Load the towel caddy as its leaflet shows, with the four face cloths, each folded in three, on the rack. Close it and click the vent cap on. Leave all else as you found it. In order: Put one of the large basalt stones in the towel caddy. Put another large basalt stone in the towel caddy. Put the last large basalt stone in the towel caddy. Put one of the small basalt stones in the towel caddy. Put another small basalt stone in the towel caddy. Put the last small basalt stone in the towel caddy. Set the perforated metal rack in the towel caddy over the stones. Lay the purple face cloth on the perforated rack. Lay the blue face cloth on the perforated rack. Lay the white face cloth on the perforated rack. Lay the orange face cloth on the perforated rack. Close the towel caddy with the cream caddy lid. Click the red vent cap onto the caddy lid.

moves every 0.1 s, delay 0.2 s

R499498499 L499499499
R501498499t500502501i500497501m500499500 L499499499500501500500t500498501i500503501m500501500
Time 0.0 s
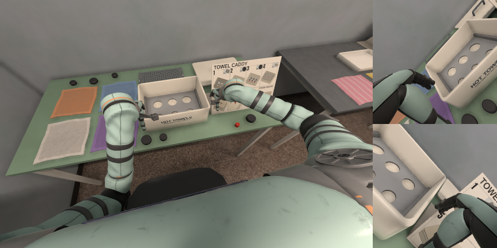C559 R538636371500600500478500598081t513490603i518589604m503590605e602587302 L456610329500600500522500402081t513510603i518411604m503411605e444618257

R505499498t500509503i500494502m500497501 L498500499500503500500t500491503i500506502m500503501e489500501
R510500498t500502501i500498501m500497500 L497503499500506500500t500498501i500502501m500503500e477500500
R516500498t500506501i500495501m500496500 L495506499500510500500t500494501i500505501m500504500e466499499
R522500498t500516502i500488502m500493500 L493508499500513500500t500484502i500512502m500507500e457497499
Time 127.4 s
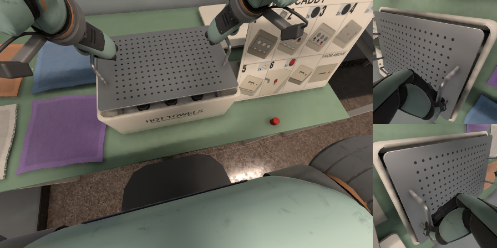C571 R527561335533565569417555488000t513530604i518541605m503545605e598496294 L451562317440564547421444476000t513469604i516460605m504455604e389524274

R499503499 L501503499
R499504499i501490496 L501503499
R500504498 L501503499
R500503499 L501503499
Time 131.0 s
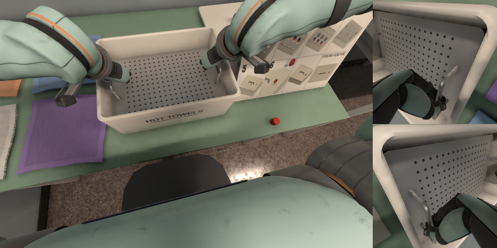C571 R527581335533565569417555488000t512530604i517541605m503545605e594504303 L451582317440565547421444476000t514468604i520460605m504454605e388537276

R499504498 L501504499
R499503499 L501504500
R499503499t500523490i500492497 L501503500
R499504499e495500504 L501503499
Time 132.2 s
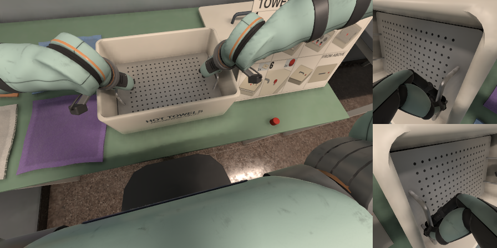C571 R527589334533565569417555488000t512530604i517541605m503545605e593507306 L451589316440564547421444476000t514468604i520460605m504454604e389542276

hold
Rt501521491i499493497m500494497 L501500500t503479490
R499499500t500510497i500497499m500497499 Lt501490497i499503499m500503499
Rt500499500i500501500m500501500 Lt500501500i500499500m500499500
hold
Rt500499500i500502501m500502500 Lt500501499i500499500m500498500
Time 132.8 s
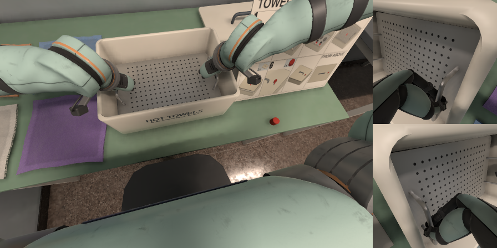C571 R527589334533565569417555488001t512529604i517541605m503545605e592507307 L451589316440564547421444476000t514469604i520460605m504455604e389543277

Rt500499499i500504501m500503500 Lt500500499i500497501m500497500
Rt500497499i500508501m500505500 Lt500502499i501495500m500495500
Rt500493499i500517499m500508500 Lt500507500i501487499m500491501
Rt501493500i500513499 Lt499509500i499484499m500493501
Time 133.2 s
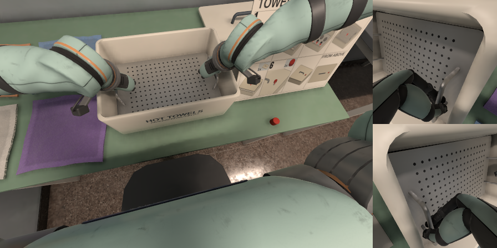C571 R527589334533565569417555488005t512526604i517542605m503547605e592507307 L451589316440564547421444476004t514472604i519460605m504452604e389543277

Rt501497501i501512500m500505501 Lt499505501i499488501m499496501
Rt501502501i501504500 Lt499500500i498494501
Lt500497500
Ri500498499
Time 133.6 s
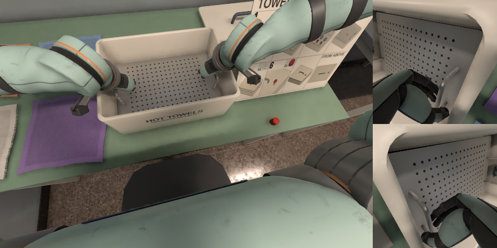C571 R527589334533565569417555488022t513520604i518556606m503555605e592507307 L451589316440564547421444476022t513479604i519445605m504445605e389543277

hold
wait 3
R500499500 L500499500
R499500500 L499499501
hold
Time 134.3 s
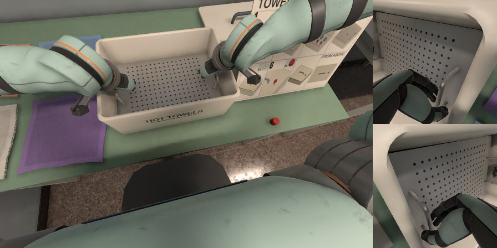C571 R527589334533565569417555488019t513523605i518555605m503555605e592507307 L451589317440564547421444476019t513476604i518445605m503445605e389543277

hold
hold
R498495499 L502495499
R496492498 L505492500
R494489498 L507489501
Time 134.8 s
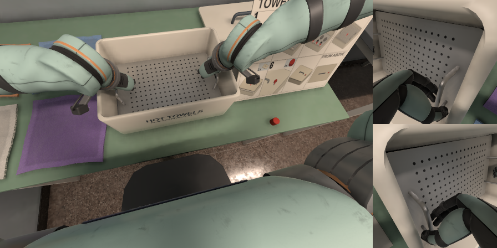C571 R526589334533565569417555488019t513523605i518555605m503555605e591507307 L451589317440564547421444476019t513476604i518445605m503445605e389542277

R492487497 L508487501
R491486497 L508486501
R492485498 L508484502
R494484500 L506483503
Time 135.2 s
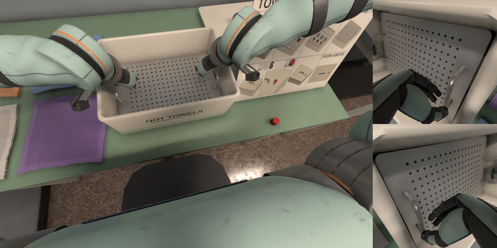C571 R523585334533565569417555488019t513523605i518555605m503555605e589503307 L454585318440564547421444476019t513476604i518445605m503445605e392539280

R495484500 L505484502
R496487500 L504487502
R497490500 L502490501
hold
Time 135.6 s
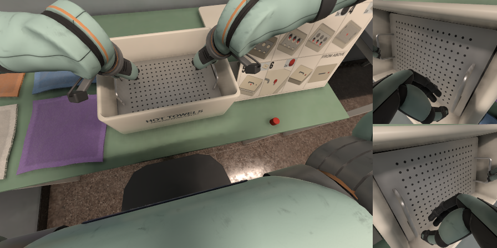C571 R521578334533565569417555488019t513523605i518555605m503555605e588500305 L457578319440564547421444476019t513476604i518445605m503445605e394534281

hold
hold
R500496499 L500496499
R500490498e502497499 L501490499e501490497
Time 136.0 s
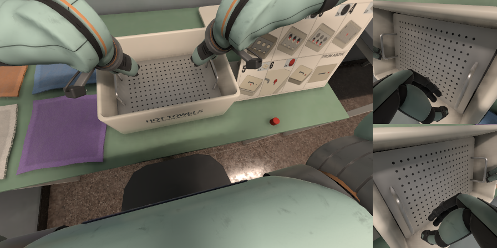C571 R520577334533565569417555488019t513523605i518555605m503555605e588499305 L457577319440564547421444476019t513476604i518445605m503445605e394533281

R500483498e503493499 L501483498501500500500e502478494
R500477497e503488498 L500477497e502471491
R501474497e504487497 L500474497e502470490
R500474499501500500500e503485496 L500473499e503471491
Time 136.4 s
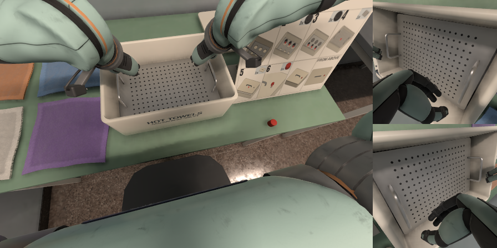C570 R519576337533565569417555488019t513523605i518555605m503555605e589502306 L456576322439564548421444475019t513476604i518445605m503445605e394530282

R500479500e501486497 L500479500e503477493
R500483500e500488498 L500483500e502482494
R500483500e500487498 L500483499e502482494
R500482499e500487498 L500482499e502481494
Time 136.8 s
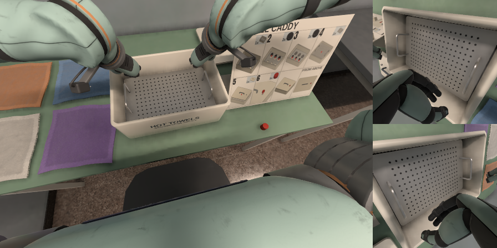C567 R518576343533564569417555488019t513523605i518555605m503555605e588505310 L455576328439564547421444475019t513476604i518445605m503445605e394528283

R500480498e501486498 L500480499e502480494
R500480498e500486498 L500480498e503480494
R500480499e500485498 L500480499e503479494
R499479500e500485498 L500480500e503478494
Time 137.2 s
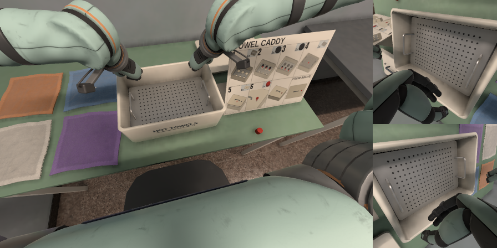C565 R517578348533564569417555488019t513523605i518555605m503555605e588508314 L454578333439564547421444475019t513476604i518445605m503445605e394529285

R499480500499500500500e501486498 L500480500e503478494
R500482499e501489499 L500481499e503479495
R500485499e501491500 L499485499e502482496
R500491500e501497501 L500491499e503489497
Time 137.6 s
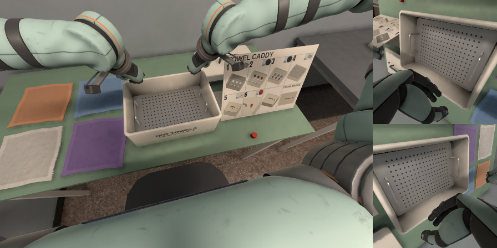C563 R515580352533565569417555487019t513523605i518555605m503555605e587512318 L453580338439564547421444475019t513476604i518445605m503445605e394529287

Re501503502 L500497499499500500500e502496500
hold
L500499500
R500498499
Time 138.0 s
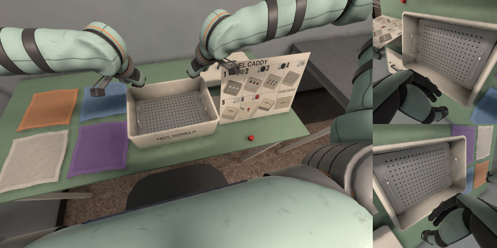C562 R515583355533565569417555487019t513523605i518555605m503555605e587516320 L452583339439565546421443475019t513476604i518445605m503445605e394530288

hold
B500502500
L500497498 B500508500
B500518500
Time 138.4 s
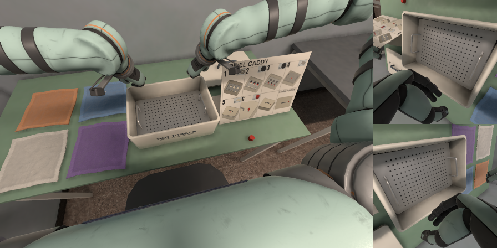C562 R515583354533565569417555487019t513523605i518555605m503555605e587516319 L452583339439564546421443475019t513476604i518445605m503445605e394529288

B500529499
B500540499
B500549499
B501555499
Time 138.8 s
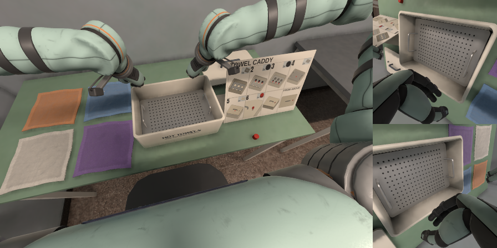C562 R514583354532565569417555487019t513523605i518555605m503555605e584516319 L451583339439564546421443475019t513476604i518445605m503445605e391529287

B501560499
B500563499
B500564499
B500564499
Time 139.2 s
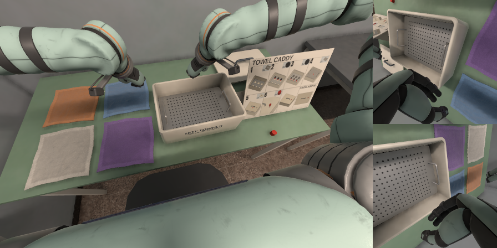C562 R515583354533565569417555487019t513523605i518555605m503555605e587516319 L452583339439565546421444475019t513476604i518445605m503445605e394529288

B500562499
B500557499
B501551499
B501543499
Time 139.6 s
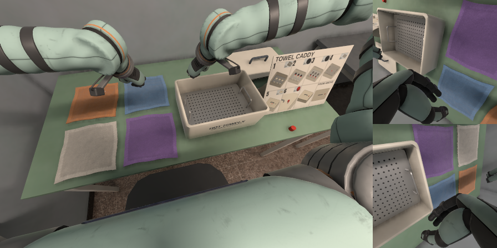C562 R515582354533565569418555487019t513523605i518555605m503555605e588516320 L452583339440565546421444475019t513476604i518445605m503445605e395529288

B500534499
B500524500
B500513500
hold
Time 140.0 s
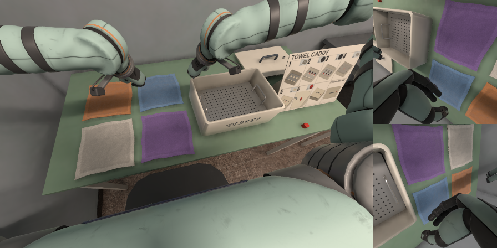C562 R516582354533565569418555487019t513523605i518555605m503555605e589516320 L453583339440565546421444475019t513476604i518445605m503445605e396529289

hold
hold
hold
hold
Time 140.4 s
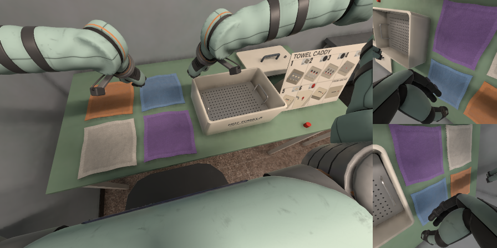C562 R515583354533565569417555487019t513523605i518555605m503555605e586516319 L452583339439564546421443475019t513476604i518445605m503445605e393529288

hold
hold
hold
hold
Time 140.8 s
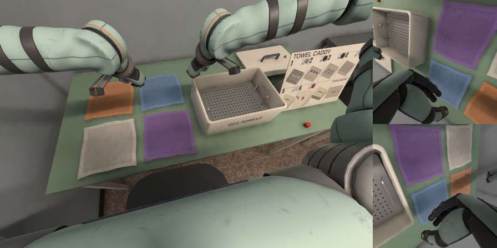C562 R515582354533565569418555487019t513523605i518555605m503555605e587516320 L452583339439565546421444475019t513476604i518445605m503445605e394529288

R500500499500501501500t500495500i500505501m500505500 L501500499500499499500t500506500i500494500m500494500
R499501498499503502500t500490500i500511501m500511500 L500501498500497498500t500512500i500489500m500488500
R497502496498507504500t500485500i500515500m500515500 L499503497501494496500t500515500i500486500m500485500
R496504495498510506500 L499505497501491494500
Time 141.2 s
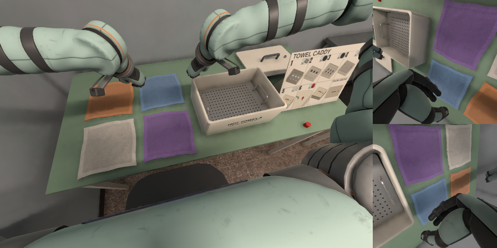C562 R515583354533566568416554489027t513520605i518559606m503559606e587516320 L452583339439565545421445474029t513481604i518440605m503440605e394530288

R496506495498511507500 L499506497501489492500
R496507495497513508500 L499508497501487491500
R496507494497514509500 L499508496501487491500
R497507494497514509500 L499508496501487491500
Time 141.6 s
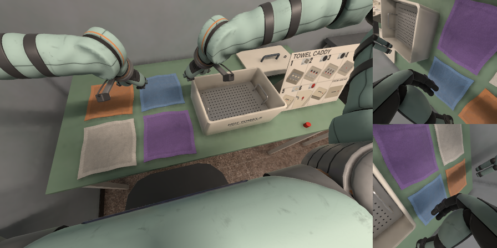C562 R513586352537572559410544502049t513508605i518570605m503571606e585518321 L452587338440572536421454460049t513492604i518430605m503429605e393532288

R497507495497513508500 L499508496501487491500
R496507495497513508500 L499508496501487491500
R496508494497514509500 L499508496501487491500
R496507494497514509500 L499508496500487491500
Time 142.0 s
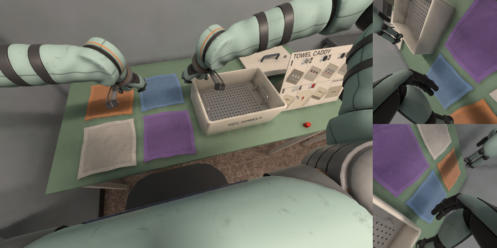C562 R512591350538580547408533520050t513508605i518570605m503571606e585521322 L452591336445579525425466443050t513492604i518430605m503429605e391535286

R496507494497513509500 L499508496501488491500
R497508495497513509500 L499508496501488491500
R497507495497514508500 L499508496501487491500
R497507494497514508500 L498508496501487491500
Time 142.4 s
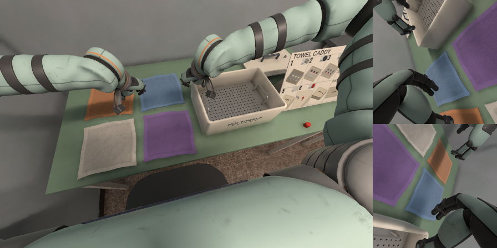C562 R510595348535587535410521538050t513508605i518570605m503571606e584524324 L451596335453587516433476429050t513492604i518430605m503429605e389539285

R497507494497513509500 L498508496501487491500
R497508494497513509500 L498509496501487491500
R497508495497514508500 L499509496501487492500
R497508495497514508500 L499508496501487492500
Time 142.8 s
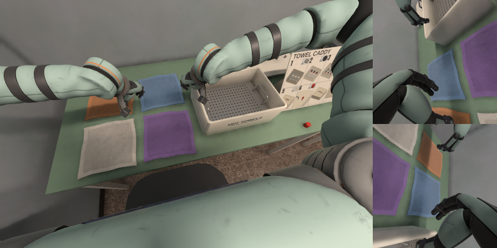C562 R508599345530593524418512556050t513508605i518570605m503571606e584528325 L451601333463593508447486416050t513492604i518430605m503429605e387543283

R497507495497513509500 L498508496501488491500
R497508494497513509500 L498508495501488491500
R497508493497514509500 L499509495500487491500
R498508493497514508500 L499509496501487491500
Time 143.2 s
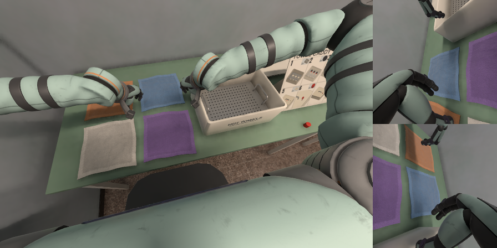C562 R506603343521597513430505572050t513508605i518570605m503571606e583533326 L450605332475597503463493407050t513492604i518430605m503429605e385547281

R498508494497513508500e498507502 L498508496501487491500
R498509495497513508500 L498509495501487491500
R497511495497514508500 L499511496501487492500
R497514495497515508500 L500514496501487492500
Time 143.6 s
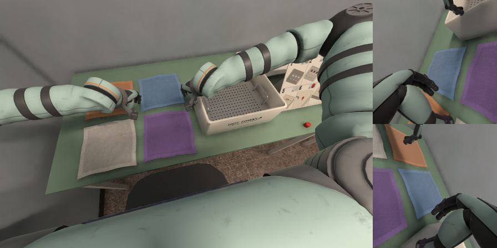C562 R505608340510599505447501585050t513508605i518570605m503571606e583537326 L450610330488599500482498402050t513492604i518430605m503429605e383552278

R499521496498515507500 L502520497501486493500
R499528496499515505500 L504526498501486495500
R500535497499514503500 L506533499501487497500
R500540498500512501500 L507538500500489499500
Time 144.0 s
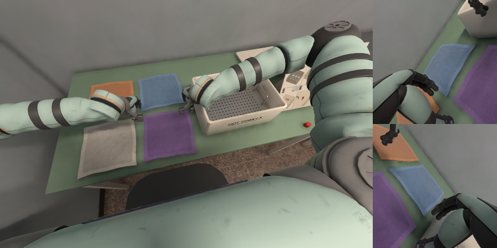C562 R504618339501600500468500595050t513508605i518571605m503571606e580546328 L451619329499600500503500400050t513492604i518430605m503429605e384561277

R500541499501509500500e486532499 L506539500500492500500e515527503
R500541499501506500500e488529497 L504539500501495500500e513524500
R500537499500503500500e492526496 L502536499e510522497
R501532498e494522495 L500530498500499500500e507518497
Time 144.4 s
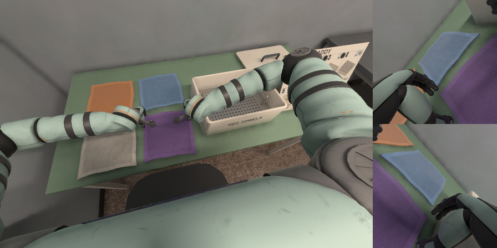C562 R503637338500600500482500598050t513508605i518571605m503571606e574561327 L454637330500600500516500401050t513492604i518430605m503429605e390574278

R501522499 L500520499
R500512499 L500511499
R500504499 L500505499
hold
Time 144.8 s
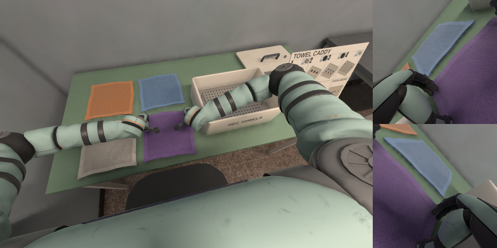C562 R504648338500600500483500599050t513508605i518571605m503571606e573568326 L454647330500600500517500402050t513492604i518430605m503429605e393579277

R500499499
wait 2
R501499499 L500499499
L500500499
R500500499 L500501499
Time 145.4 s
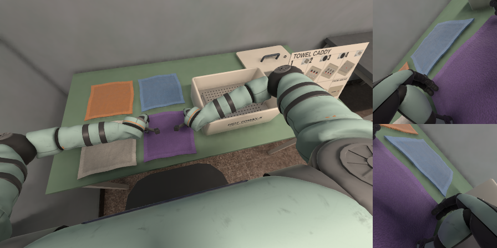C562 R503648338500600500483500598050t513508605i518571605m503571606e573568326 L454648330500600500517500402050t513492604i518430605m503429605e393580277

hold
hold
L501499499
R500499499
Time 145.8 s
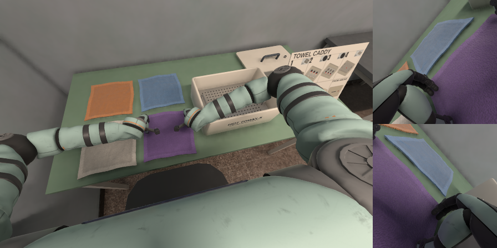C562 R503649338500600500483500598050t513508605i518571605m503571606e573569325 L454649330500600500517500402050t513492604i518430605m503429605e393580277

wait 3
R501499499 L500499499
R501500499
L500500499
R500500500
L500500499
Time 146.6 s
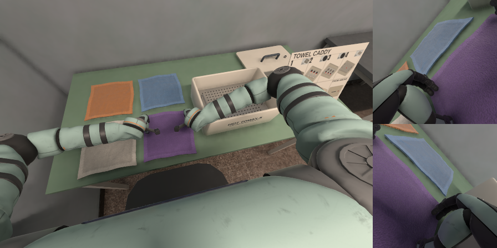C562 R504649338500600500483500599050t513508605i518571605m503571606e573569325 L454649330500600500517500402050t513492604i518430605m503429605e393580277

R500499499
R500500499
L501500499
R500500499
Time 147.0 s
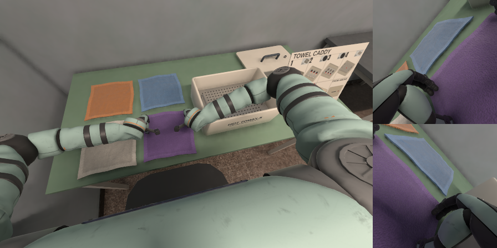C562 R504650338500600500483500599050t513508605i518571605m503571606e572569325 L453650329500600500517500402050t513492604i518430605m503429605e393581276

R500500499
R500501499 L500500499
hold
R501500499 L500500499
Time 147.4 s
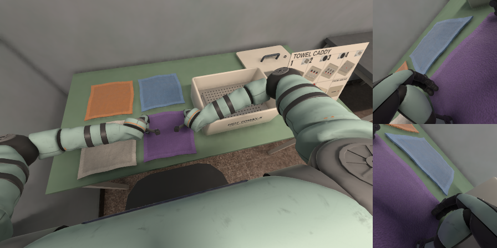C562 R503650338500600500483500598050t513508605i518571605m503571606e572570325 L454650329500600500517500402050t513492604i518430605m503429605e393581276

R501501499 L500500499
R500502499 L501500499
L501500499
R501501499 L500501500
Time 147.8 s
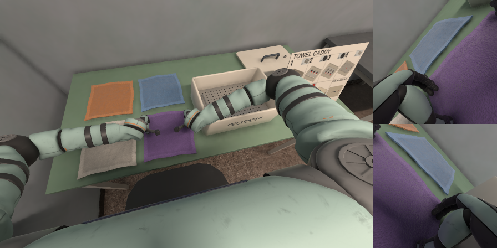C562 R503651338500600500483500598050t513508605i518570605m503571605e572571325 L454651330500600500517500401050t513492604i518430605m503429605e394581276

hold
L500500499
L500501499
hold
Rt500501499m501500500
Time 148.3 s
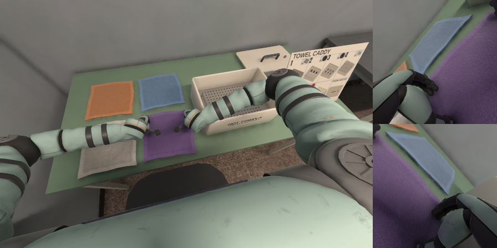C562 R503651339500600500483500598050t513508605i518570605m503571605e572571325 L454651330500600500517500401050t513492604i518430605m503429605e394582277

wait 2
Rt499500500m500499500 Lt500499501
Rt500506500i500495500m500495500 Lt500494500i500505500m500505500
R500501499
Ri500495500m500495500 Li500505500
Rt500505500i500495500m500495500 L500501499t500495500i500505500m500505500
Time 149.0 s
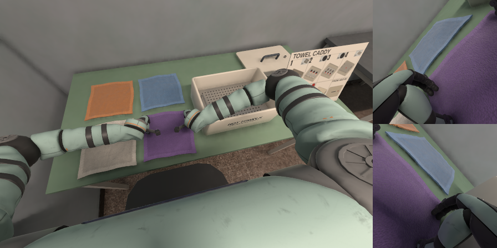C562 R503651339500600500483500598044t513511604i518568605m504568605e572571325 L454651330500600500517500401044t513489604i518433605m503432605e394582277

Ri500495500 Li500505500m500505500
Rt500504500i500495500m500496500 Lt500496500i500505500
Rt500504500i500495500m500496500 Lt500496500i500505500m500504500
Ri500495500m500496500 Lt500496500i500504500m500504500
